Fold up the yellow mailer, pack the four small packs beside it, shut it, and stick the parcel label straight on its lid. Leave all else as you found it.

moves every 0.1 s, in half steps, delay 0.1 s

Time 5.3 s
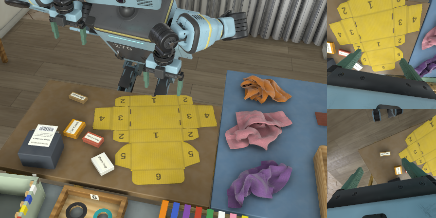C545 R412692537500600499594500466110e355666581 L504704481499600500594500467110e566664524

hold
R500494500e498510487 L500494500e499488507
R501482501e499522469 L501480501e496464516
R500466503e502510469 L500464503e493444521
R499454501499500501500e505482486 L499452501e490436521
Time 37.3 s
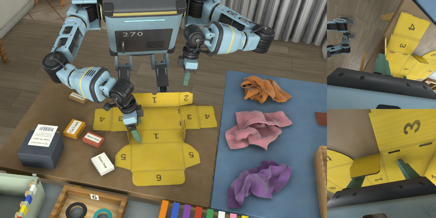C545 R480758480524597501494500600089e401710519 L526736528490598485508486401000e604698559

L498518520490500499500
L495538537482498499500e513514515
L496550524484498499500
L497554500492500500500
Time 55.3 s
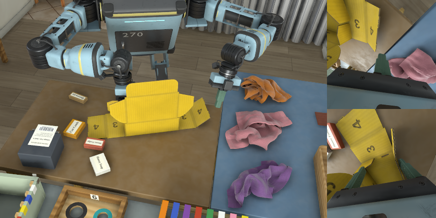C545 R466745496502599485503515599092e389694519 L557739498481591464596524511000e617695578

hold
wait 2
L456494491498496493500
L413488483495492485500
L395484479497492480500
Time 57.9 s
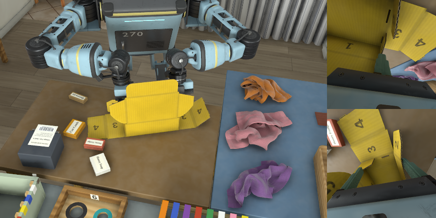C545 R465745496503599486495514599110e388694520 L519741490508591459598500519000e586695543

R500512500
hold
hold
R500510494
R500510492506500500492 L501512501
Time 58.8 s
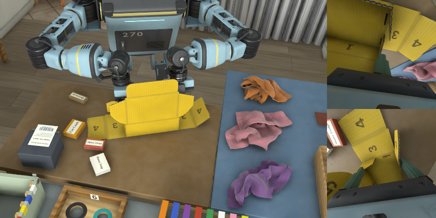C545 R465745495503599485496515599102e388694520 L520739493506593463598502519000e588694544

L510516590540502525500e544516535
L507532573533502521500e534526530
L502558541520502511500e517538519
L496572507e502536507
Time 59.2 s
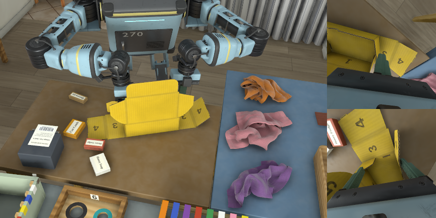C545 R465745495503599485496516599103e388694520 L522740509491599486597512519000e597697551

L481552479
L464520465
L449504473501500501500
L443502487
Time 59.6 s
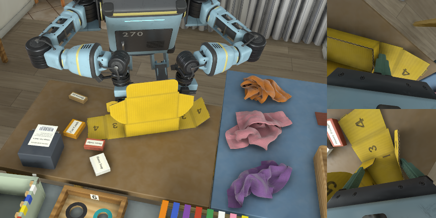C545 R465745495503599485496515599102e388694520 L518751509488599492597514519000e593702549

L445500505
L454500519
L472500515
L494496503
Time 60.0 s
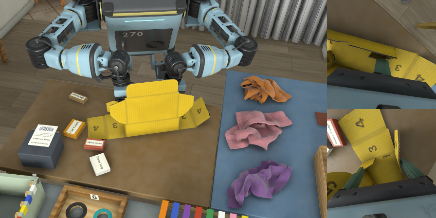C545 R465745495503599485496515599103e388694520 L506751509487599492597514519000e585704543

L524478484
L545458471
L550442471e530460512
L549434478497500500500
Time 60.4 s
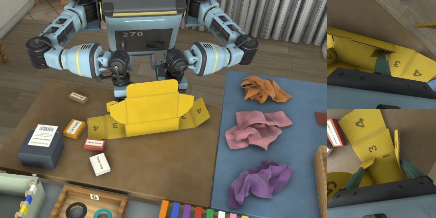C545 R465745495503599485496515599103e388694520 L510747507487599492597514520000e587701544

L565444482489498500500
L585462484482496499500
L597480488476496499500
L600490491475496500500
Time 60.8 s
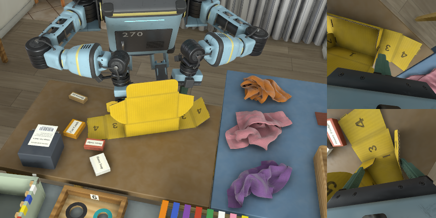C545 R465745495503599485496516599103e388694520 L524735503487598484597516520000e597695551

L595504494480496503500
L590518496483496503500e561508581
L586526497485498505500e555506584
L579526499487498504500e545506577
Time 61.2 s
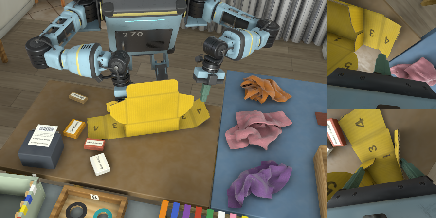C545 R465745495503599485496516599103e388694520 L545735502486594468596521520000e612696568

L550518501492498503500
hold
hold
hold
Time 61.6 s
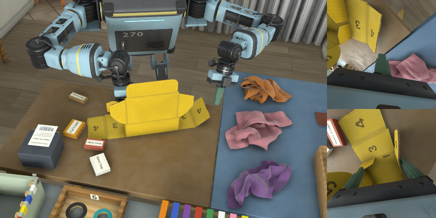C545 R465745495503599485496516599103e388694520 L557738502484591461595525519000e618697579

hold
hold
L500502497
hold
L500502497
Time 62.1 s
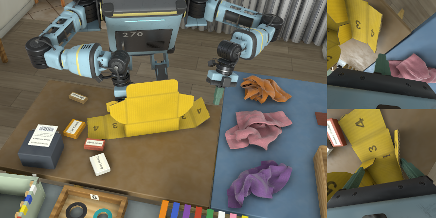C545 R465745495503599485496516599103e388694520 L556739501484591462595524519000e618697579

hold
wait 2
L499544501500498506500
L493584504500498511500
L482580502500498508500
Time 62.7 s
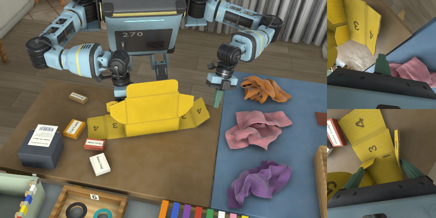C545 R465745495503599485496516599103e388694520 L556745502482591462594527520000e618698580

L467552494499498504500
L456520491499500504500
L455494490499500504500
L459470491499500504500e485492472
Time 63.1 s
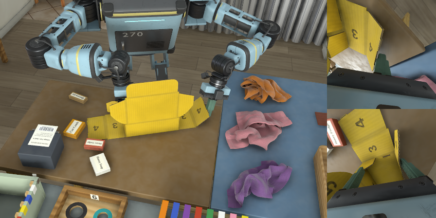C545 R465745495503599485496516599103e388694520 L549754501478589461593531520000e616704578

L460460489500500503514e485484469
R500504500 L466454489501500499500
R499498499504498501503 L469452492501500496523
R500498500 L467456494
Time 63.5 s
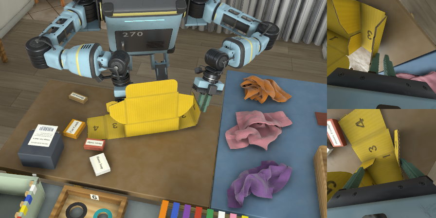C545 R465745494503599485496515599102e388694520 L541745499478589461593532520021e613702571

R501500501 L467466494500500500521
R501500501503500500500 L469476492500500503500
L469484492499500507526
L470496493496500513500
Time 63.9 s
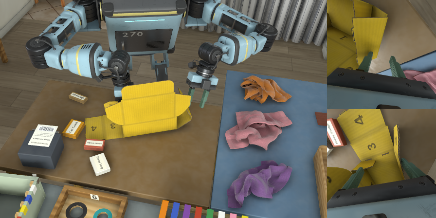C545 R465745494503599486495514599106e389694520 L534738497478589461593532520055e609700565

L467506494496500518510
R500502500 L460514492496500518500
L452520490497500517488
L445516488e475512474
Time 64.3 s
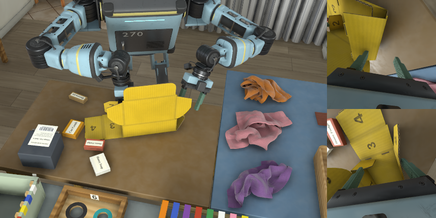C545 R465744494503599486495514599106e389694520 L526739496467584458588544519072e607703564

L445508488500502500500
L452506490501502490500
L463506492504500484500
L479504496503500489500
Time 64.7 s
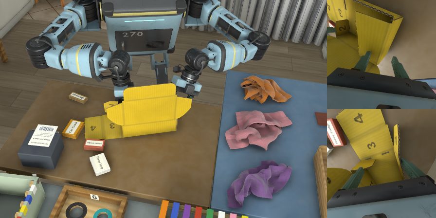C545 R465744494503599486495514599106e389693520 L515741493468585459589542519060e600705556

hold
hold
L493520496502500472481
L490540493502500446470
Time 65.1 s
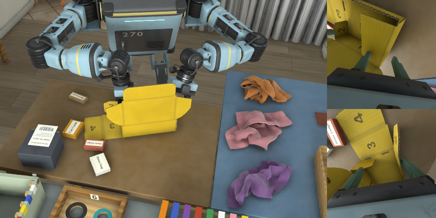C545 R465744494503599486495514599106e388693520 L513741493473587459591537520061e597704552

L494548494492500442500e428482448
L508548500481498451474e450492468
L513534501475498471500
L510526501479498488490
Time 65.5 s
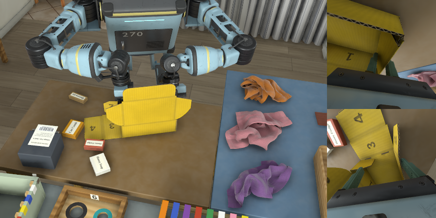C545 R465744494503599486495514599106e388693520 L513749492506588453598503519022e583701542

L510520498484500496500
L504518496490500499493
L504514496496500499500
hold
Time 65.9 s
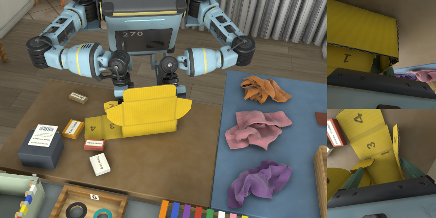C545 R465744495503599486495514599106e389693520 L514752492511580441598500519010e583703543

hold
hold
hold
hold
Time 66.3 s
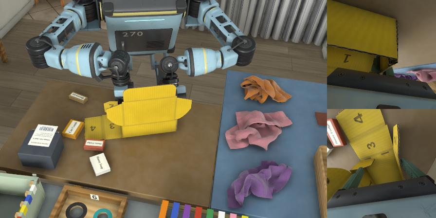C545 R465744495503599486495514599106e389693520 L515752492511580441598500519009e584703543

hold
hold
hold
L503508494500498492507
